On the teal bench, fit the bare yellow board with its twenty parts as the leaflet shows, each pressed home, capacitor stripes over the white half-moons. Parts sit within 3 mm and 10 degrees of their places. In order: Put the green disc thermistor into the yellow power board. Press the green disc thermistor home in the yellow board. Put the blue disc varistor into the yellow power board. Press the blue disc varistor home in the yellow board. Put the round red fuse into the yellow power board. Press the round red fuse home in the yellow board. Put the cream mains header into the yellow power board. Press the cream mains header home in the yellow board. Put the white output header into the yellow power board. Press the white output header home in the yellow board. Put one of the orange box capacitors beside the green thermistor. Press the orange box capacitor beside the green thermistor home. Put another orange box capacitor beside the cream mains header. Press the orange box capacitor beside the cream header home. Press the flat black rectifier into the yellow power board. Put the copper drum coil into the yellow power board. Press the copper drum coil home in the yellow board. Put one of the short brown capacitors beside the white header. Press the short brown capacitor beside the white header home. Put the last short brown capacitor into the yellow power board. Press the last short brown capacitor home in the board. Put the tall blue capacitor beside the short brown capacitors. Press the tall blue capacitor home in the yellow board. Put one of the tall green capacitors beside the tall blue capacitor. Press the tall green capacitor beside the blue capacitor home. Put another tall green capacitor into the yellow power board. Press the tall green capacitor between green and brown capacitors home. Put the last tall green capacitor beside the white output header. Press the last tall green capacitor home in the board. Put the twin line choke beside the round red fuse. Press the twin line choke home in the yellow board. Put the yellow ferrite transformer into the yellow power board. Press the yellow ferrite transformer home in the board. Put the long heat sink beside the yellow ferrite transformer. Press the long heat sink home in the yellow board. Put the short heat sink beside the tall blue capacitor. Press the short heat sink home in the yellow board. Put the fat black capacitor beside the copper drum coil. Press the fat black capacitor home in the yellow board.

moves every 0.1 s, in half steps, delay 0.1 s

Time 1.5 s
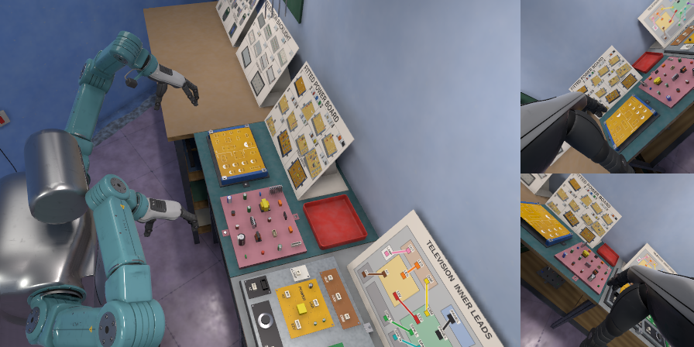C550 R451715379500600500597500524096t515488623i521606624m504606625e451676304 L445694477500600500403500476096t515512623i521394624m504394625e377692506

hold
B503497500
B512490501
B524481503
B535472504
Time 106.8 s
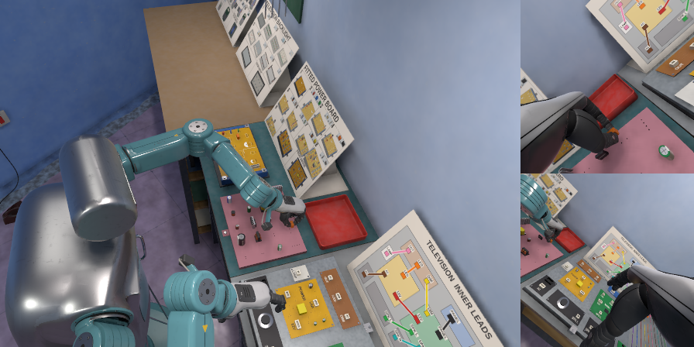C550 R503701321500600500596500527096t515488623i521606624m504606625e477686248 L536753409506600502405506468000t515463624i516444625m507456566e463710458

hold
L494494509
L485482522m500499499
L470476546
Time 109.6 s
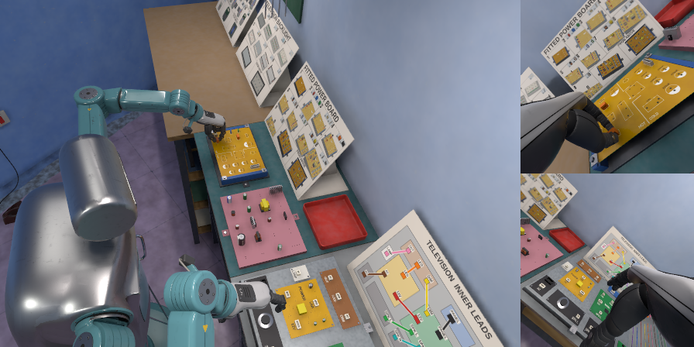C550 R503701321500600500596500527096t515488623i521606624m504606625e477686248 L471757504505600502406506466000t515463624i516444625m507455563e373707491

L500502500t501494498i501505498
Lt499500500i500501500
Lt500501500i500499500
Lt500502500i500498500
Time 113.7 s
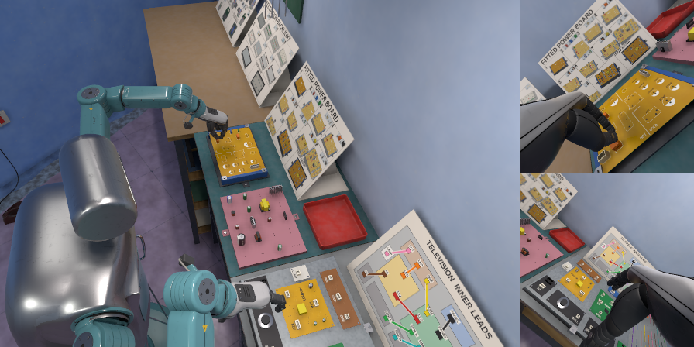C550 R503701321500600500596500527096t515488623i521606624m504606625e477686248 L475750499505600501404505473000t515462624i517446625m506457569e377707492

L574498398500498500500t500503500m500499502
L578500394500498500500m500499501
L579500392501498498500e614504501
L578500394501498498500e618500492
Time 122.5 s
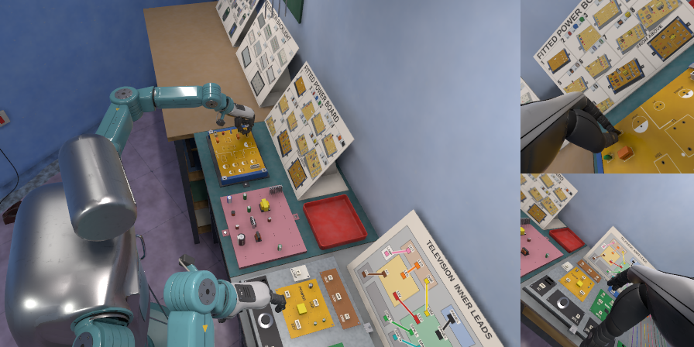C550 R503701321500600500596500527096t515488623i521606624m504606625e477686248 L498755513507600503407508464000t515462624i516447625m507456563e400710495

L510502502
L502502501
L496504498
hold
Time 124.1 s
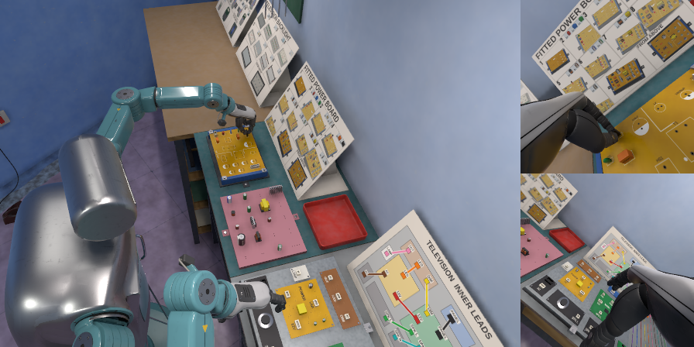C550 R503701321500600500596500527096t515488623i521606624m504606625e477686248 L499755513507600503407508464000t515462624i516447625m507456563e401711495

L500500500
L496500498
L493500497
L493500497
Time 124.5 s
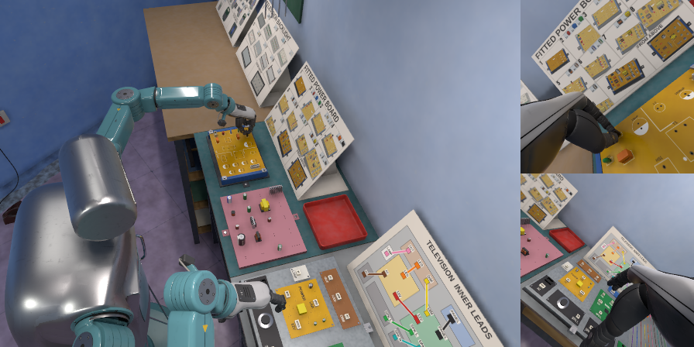C550 R503701321500600500596500527096t515488623i521606624m504606625e477686248 L499755513507600503407508464000t515462624i517447625m507456563e401711495

L498500499
L502502501
L504502502
hold
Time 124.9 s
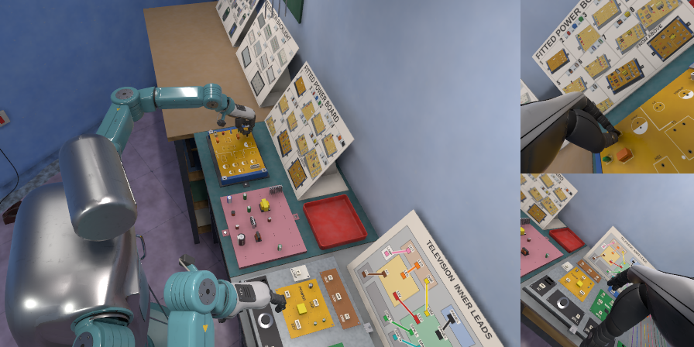C550 R503701321500600500596500527096t515488623i521606624m504606625e477686248 L499755513507600503407508464000t515462624i516447625m507456563e400711495

hold
Lt503491497m500499499
hold
Lt503484494i503517493m500500501
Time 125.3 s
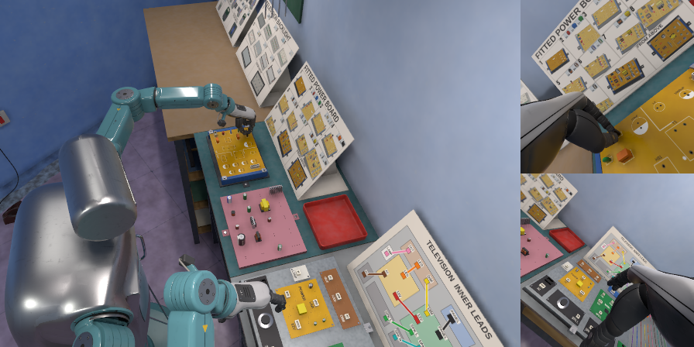C550 R503701321500600500596500527096t515488623i521606624m504606625e477686248 L499756513507600503407508464000t515462624i516447625m506455563e401711495

L500502500t504475489i505526487
L500506500t504473488i506527486m500500501
L500512500m500500499
L498516499i505526486
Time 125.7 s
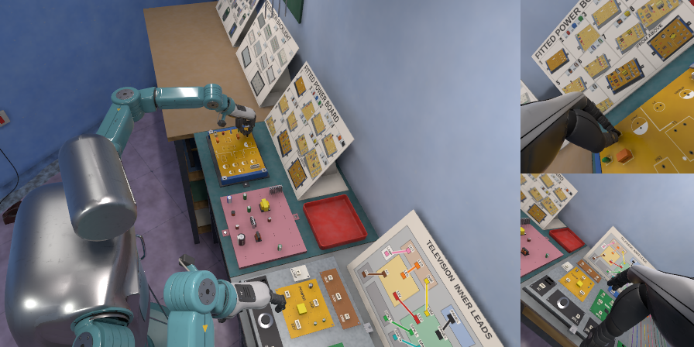C550 R503701321500600500596500527096t515488623i521606624m504606625e477686248 L499756513508600503407508464000t515462624i517448625m507455564e401711495

L497520501m500500499
L499522502
L499522502
L500516500
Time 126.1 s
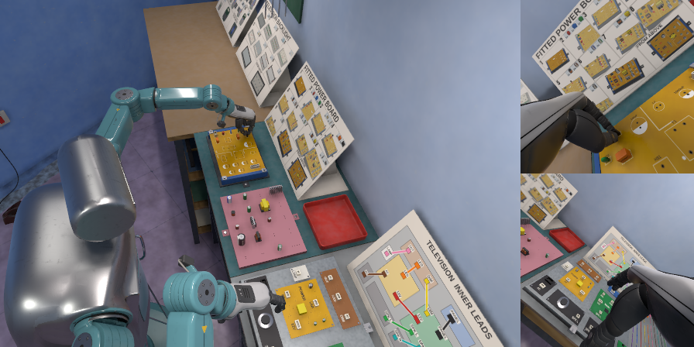C550 R503701320500600500596500527096t515488623i521606624m504606625e477686248 L499756513509600503407509464000t515461623i517448625m507455563e400711495

L500508500
L500500500
L500496500
L500494500
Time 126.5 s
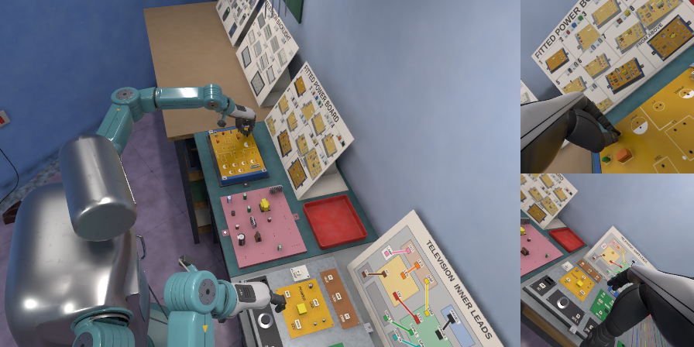C550 R503701321500600500596500527096t515488623i521606624m504606625e477686248 L499756513507600503407508464000t515461624i517448625m507455563e401711495

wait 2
Lt502486495i502514494
Lt500499500i500501500
Lt500501500i500499500
Lt500501500i500499500
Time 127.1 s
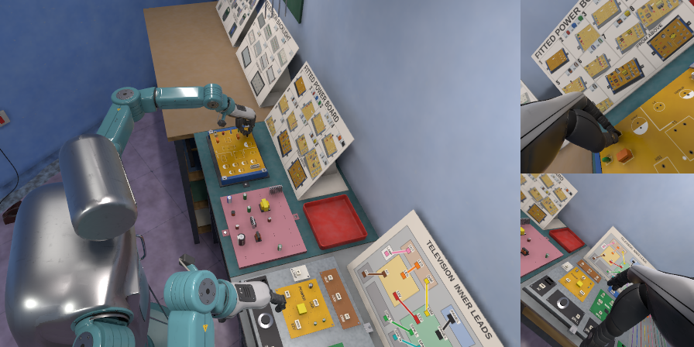C550 R503701321500600500596500527096t515488623i521606624m504606625e477686248 L499756513507600503407508464000t515463624i516447626m507455563e401711495

Lt500501499i500498499
Lt500502499i500498499
Lt501503499i500496499
Li500497500
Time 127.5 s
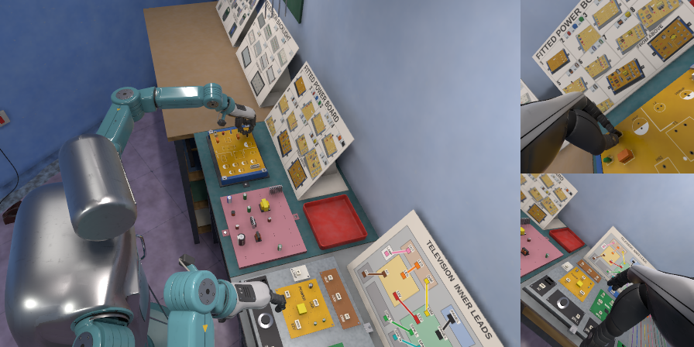C550 R503701321500600500596500527096t515488623i521606624m504606625e477686248 L499755513508600503407508464000t515465623i516445625m507455563e401711495

L500494496500502500500t500506501i499492501m500500502
L498480488i499492501m500501507
L496472468500506500500m500501505
L492476434499514502500m500503505
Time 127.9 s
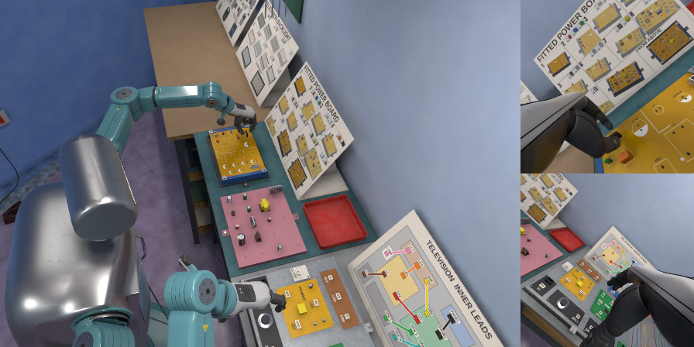C550 R503701321500600500596500527096t515488623i521606624m504606625e477686248 L499753512508600503407508465009t515470624i516437625m507456567e400710495

L488486402499520502500m500502504
L486496380499522502500
L484500368499526502500
L484500364499528502500m500499501e502494501
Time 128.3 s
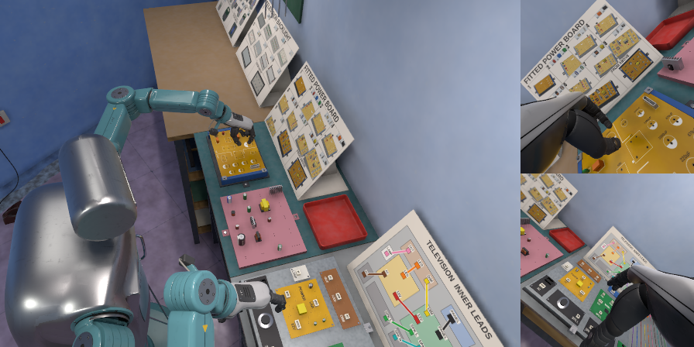C550 R503701321500600500596500527096t515488623i521606624m504606625e477686248 L496750490507600502402507479010t515471624i516435625m507458572e398710495

L484502364499526502500m500499501e515494500
L485500362497526501500m500499501e526498500
L485502362497528501500m500499501e540502497
L484500364499528502500m500499501e552502495
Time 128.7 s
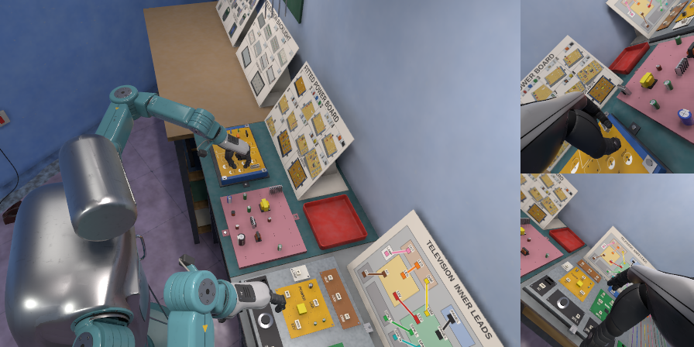C550 R503701321500600500596500527096t515488623i521606624m504606625e477686248 L493750461507600500400507498011t515472624i516435625m507457573e400709495

L484500368499526502500m499499501e561502493
L487500374499524502500e572502488
L488502391499522502500m500500501e569502485
L490500414499518502500e558500485
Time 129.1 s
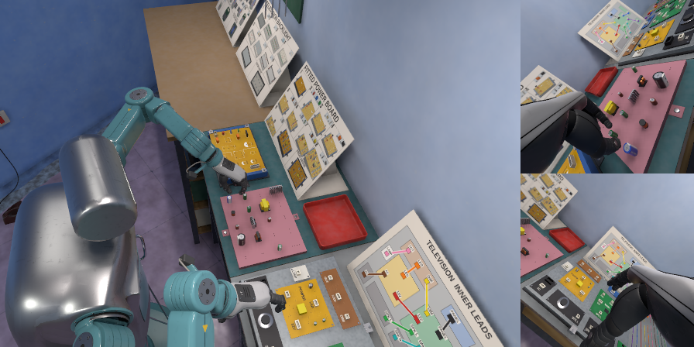C550 R503701321500600500596500527096t515488623i521606624m504606625e477686248 L490750434506600500402506517011t515472624i516435625m506457574e413709493

L494500446
L498500478500504500500
L500500496
hold
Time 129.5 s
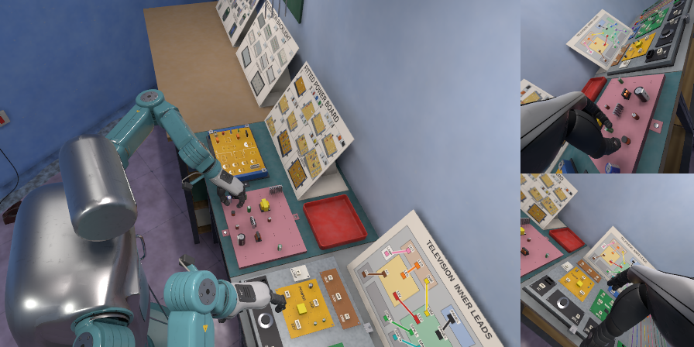C550 R503701321500600500596500527096t515488623i521606624m504606625e477686248 L489750424505600499403505523011t515472624i516435625m507457574e422710491

L500500500
L500504500
L500520500
L501534498
L501540498
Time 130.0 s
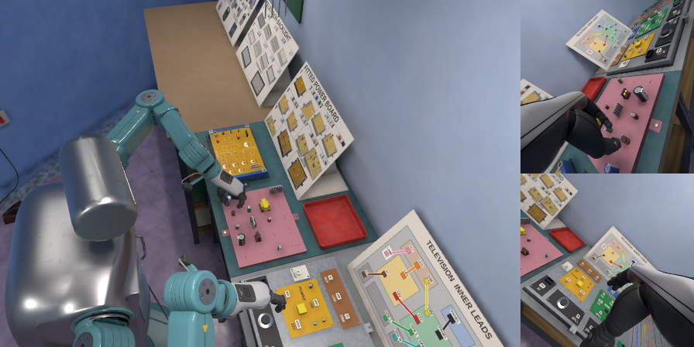C550 R503701321500600500596500527096t515488623i521606624m504606625e477686248 L489752424505600499403505523011t515472624i516435625m507457574e422710491

L500536500
L500530500
L500522500
L500512500
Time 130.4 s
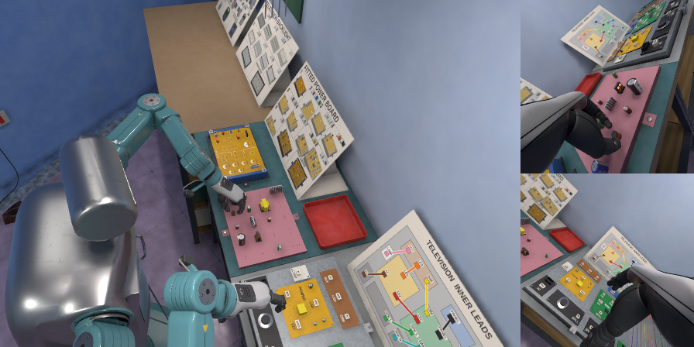C550 R503701321500600500596500527096t515488623i521606624m504606625e477686248 L489759424505600499403505523011t515472624i516435625m507457574e421714491

hold
hold
Lt500497500i500503500
Lt500495500i500505500
Li500505500
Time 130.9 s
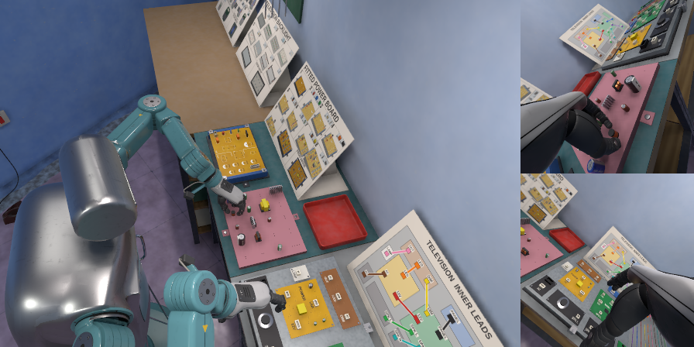C550 R503701321500600500596500527096t515488623i521606624m504606625e477686248 L489761424505600499403505523010t515471624i516435625m507457574e421715491

Lt500496500i500505500
Lt500496500i500505500
Lt500496500i501505500
Lt500498499i500503499
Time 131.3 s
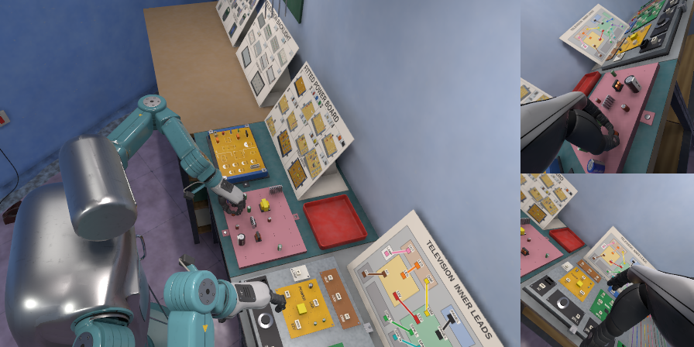C550 R503701321500600500596500527096t515488623i521606624m504606625e477686248 L489761424505600499403505523003t515466625i516441626m507457574e421715491

Lt500493498i501508497m500500498
Lt501488496i502512495m500500497
Lt501487495i502512495m500500497
L500498500t502486495i502512495m500500497
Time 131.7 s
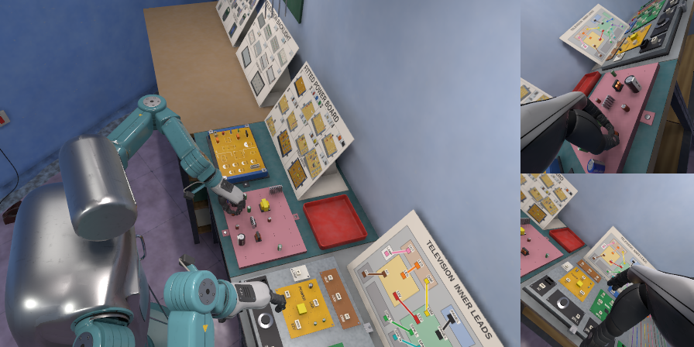C550 R503701321500600500596500527096t515488623i521606624m504606625e477686248 L489761424505600499403505523001t515466624i516443625m507457573e421715491

L500490500i502512496m500500497
L500480500m500500497
L500466500m500500497
L500458500
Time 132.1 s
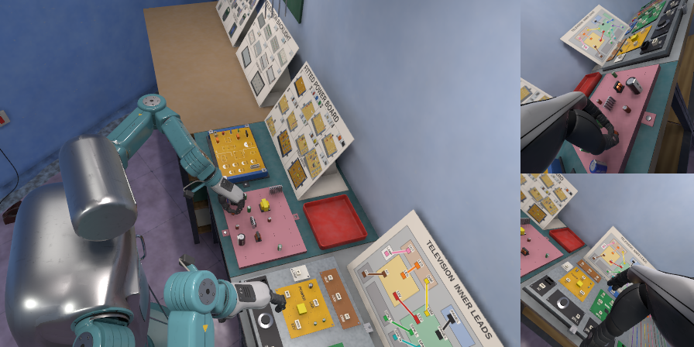C550 R503701321500600500596500527096t515488623i521606624m504606625e477686248 L489759424505600499403505523000t515465624i516443625m507457569e421714491

L500470500i502513495m500500497
hold
Lm500500497
hold
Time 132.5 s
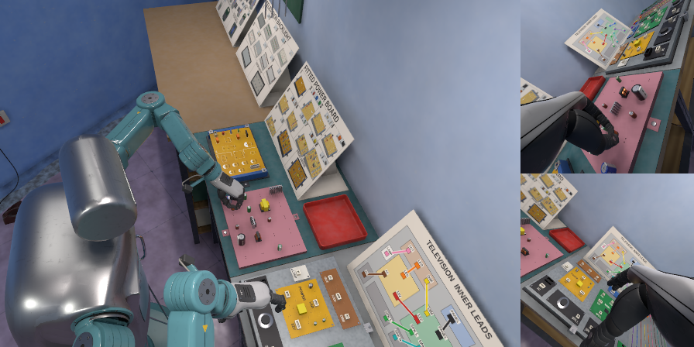C550 R503701321500600500596500527096t515488623i521606624m504606625e477686248 L489753424505600499403505523000t515465624i516443625m507456566e422711491

hold
L504488517m500499498
L509476536
L515476569
L523486598500498500500
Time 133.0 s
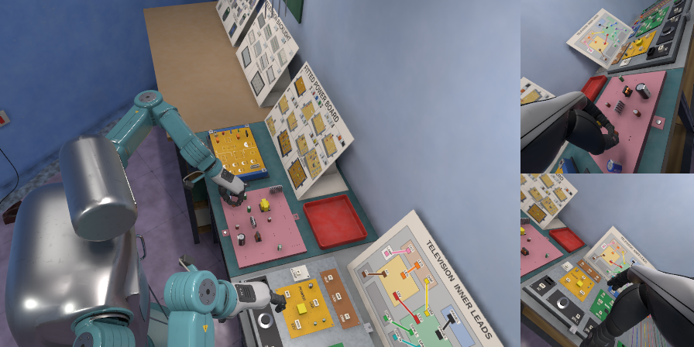C550 R503701321500600500596500527096t515488623i521606624m504606625e477686248 L490751428505600499403505523000t515465624i516443625m507455563e419710492

L528494617
L529498624500498500500e451492508
L530500627500498500500
L530500627
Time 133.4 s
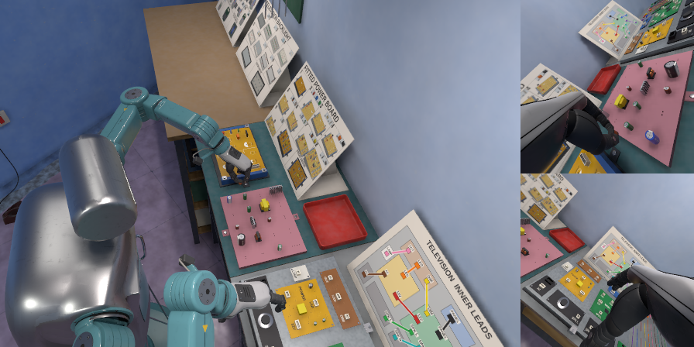C550 R503701321500600500596500527096t515488623i521606624m504606625e477686248 L495749451505600499403505522001t515465624i516443625m507455563e408709494

L530500627500498500500
L530502622
L525506607501498498500
L520512588503498499500
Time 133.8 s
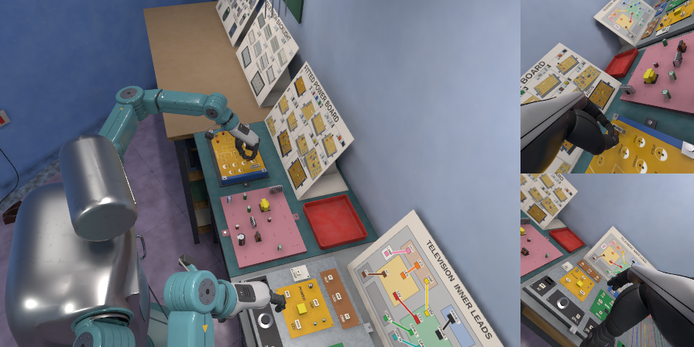C550 R503701321500600500596500527096t515488623i521606624m504606625e477686248 L501749477505600498402505521001t515465624i516443625m507455563e406710494

L513522557
L507528531
L503526510
L501520503
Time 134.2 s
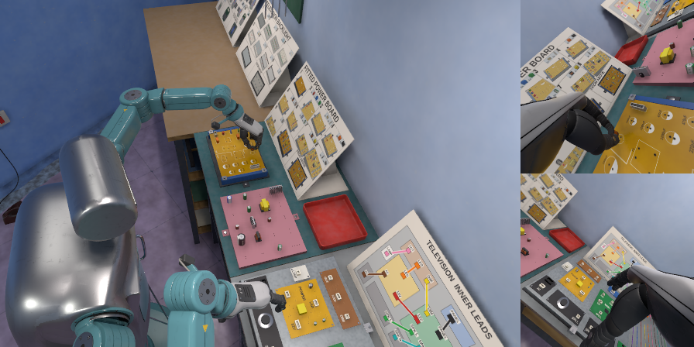C550 R503701321500600500596500527096t515488623i521606624m504606625e477686248 L504753491505600499402505520001t515465624i516443625m507455563e408711494

L500514500
L500510500
hold
hold
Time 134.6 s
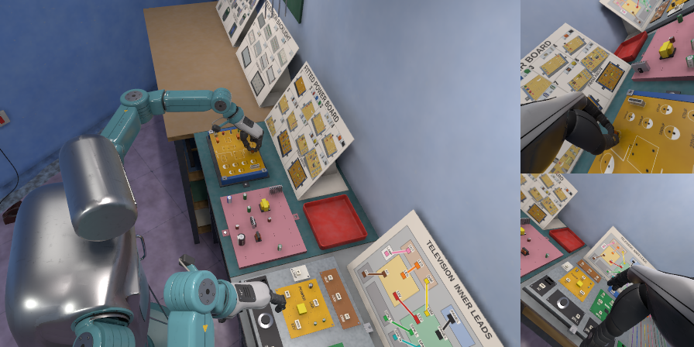C550 R503701321500600500596500527096t515488623i521606624m504606625e477686248 L505756491505600499402505520001t515465624i516443625m507455563e408712494

L500504500500480500500
L500502500500470500500
L498502499500506500500e500496500
L500502500500554500500e523498496
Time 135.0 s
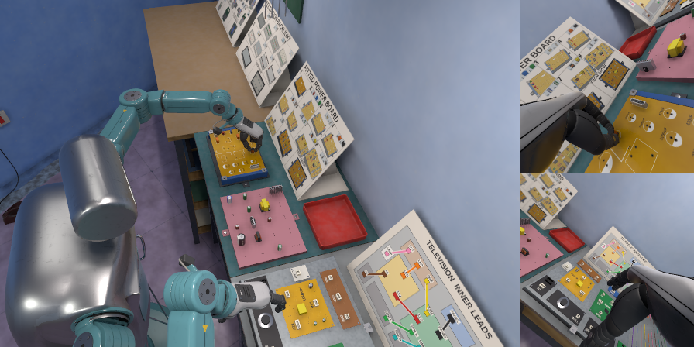C550 R503701321500600500596500527096t515488623i521606624m504606625e477686248 L505756491505600500401505509001t515465624i516443625m507455563e407712494

L500502500500556500500
L500500500500520500500
L500498500500486500500
L500500500500470500500
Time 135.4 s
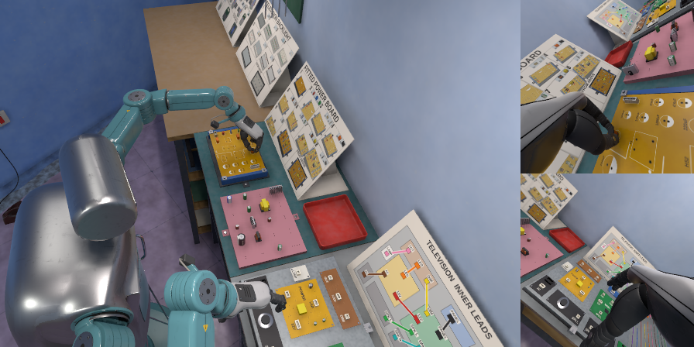C550 R503701321500600500596500527096t515488623i521606624m504606625e477686248 L505756491505600498407505536001t515465624i516443625m507455563e410712494

L500500500500474500500
L500500500500486500500
hold
hold
